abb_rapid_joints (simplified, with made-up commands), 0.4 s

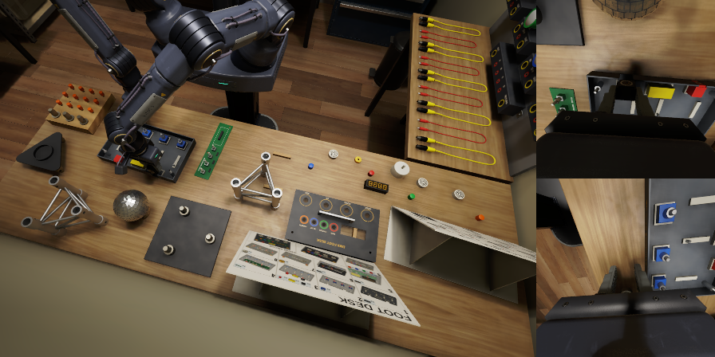R joints 4 42 0 134 -83 20 -9, 313 -199 65, 0 0 -100, 100 -6 0, 31. L joints -23 77 11 65 -36 54 49, 525 -89 60, 0 0 -100, -5 -100 0, 33. Torso joints 580. Base. Camera 806 370 858, -39 -7 -92, -26 97 3
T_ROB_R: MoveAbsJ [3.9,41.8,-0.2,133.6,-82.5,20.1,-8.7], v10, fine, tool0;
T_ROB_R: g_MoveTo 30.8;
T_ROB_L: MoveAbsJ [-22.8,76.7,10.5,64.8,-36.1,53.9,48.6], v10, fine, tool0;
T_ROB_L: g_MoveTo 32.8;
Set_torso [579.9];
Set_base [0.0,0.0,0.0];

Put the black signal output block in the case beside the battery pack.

T_ROB_R: MoveAbsJ [3.9,41.9,-0.2,133.6,-82.5,20.2,-8.8], v10, fine, tool0;
T_ROB_L: MoveAbsJ [-22.6,77.5,10.2,64.4,-36.2,53.3,48.5], v20, fine, tool0;
T_ROB_L: g_MoveTo 0.0;
Set_base [0.1,-0.3,0.0];
